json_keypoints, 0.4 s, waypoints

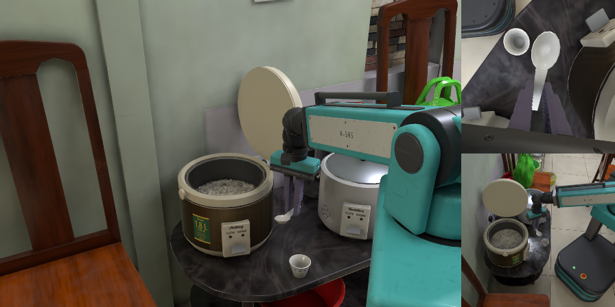R 368 -378 580, 0 4 -100, 97 -24 -1, 15. Camera 164 666 1284, 31 -84 -44, -94 -33 -3
{"arm": {"points": [367.8, -382.3, 699.9, 351.2, -373.7, 580.1, 385.0, -382.0, 579.9]}}

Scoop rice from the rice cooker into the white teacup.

{"arm": {"points": [412.7, -380.7, 794.7, 402.4, -386.4, 674.8, 422.5, -387.3, 674.9]}}
